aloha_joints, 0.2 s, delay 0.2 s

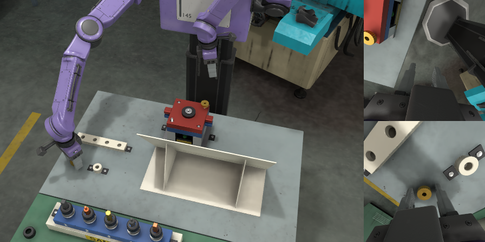R joints 78 27 63 36 -48 -73 -124, 633 -352 837, 0 0 -100, 50 87 0, 46. L joints 148 -4 56 141 -39 -43 36, 202 61 1004, -4 16 -99, -97 -25 0, 38. Torso joints 846. Base. Camera 1270 226 1975, -62 -17 -77, -26 97 0
[2.575, -0.066, 0.973, 2.470, -0.679, -0.758, 0.626, 0.41, 1.355, 0.475, 1.101, 0.621, -0.844, -1.282, -2.162, 0.49, 0.846, 0.000, 0.000, 0.000]

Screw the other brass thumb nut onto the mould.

[2.575, -0.066, 0.974, 2.470, -0.679, -0.758, 0.626, 0.41, 1.354, 0.475, 1.100, 0.621, -0.845, -1.279, -2.163, 0.06, 0.846, 0.000, 0.000, 0.000]
